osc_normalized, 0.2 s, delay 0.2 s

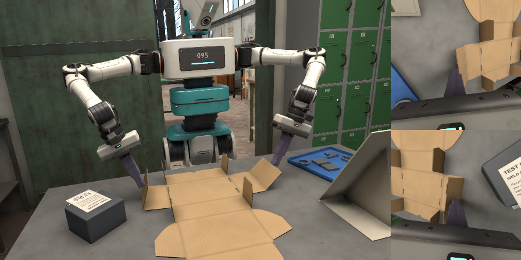R 471 -316 63, 1 34 -94, -2 -94 -34, 0. L 482 166 67, -1 -40 -91, -2 -91 40, 0. Base. Camera 1277 -293 460, -94 20 -28, 23 97 -6

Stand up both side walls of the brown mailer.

[0.002, 0.004, 0.001, 0.000, 0.000, 0.000, 0.99, -0.005, -0.003, -0.006, 0.000, 0.000, 0.000, 1.00, 0.000, 0.000, 0.000]
